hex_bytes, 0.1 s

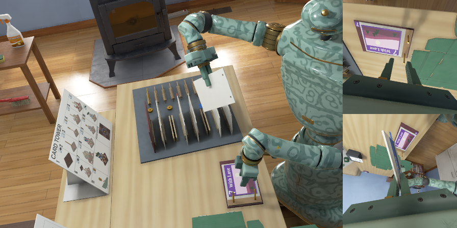R -1 874 1092, 22 75 -63, 80 24 56, 6. L 75 1126 840, -23 97 8, -7 7 -100, 33. Base. Camera 1257, -11 67 73, 99 16 0

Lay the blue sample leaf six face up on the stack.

6EB80B83D813773776FFA7D07B27928616E7871B38800800800
